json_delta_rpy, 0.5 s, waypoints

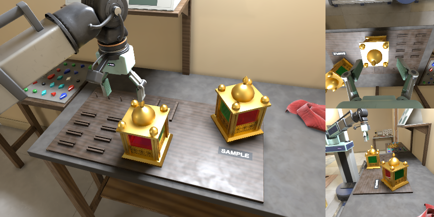R 367 552 278, 0 0 -100, -100 0 0, 86. Camera 628 131 659, -26 70 -67, 95 30 -6

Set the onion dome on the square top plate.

{"done": true}
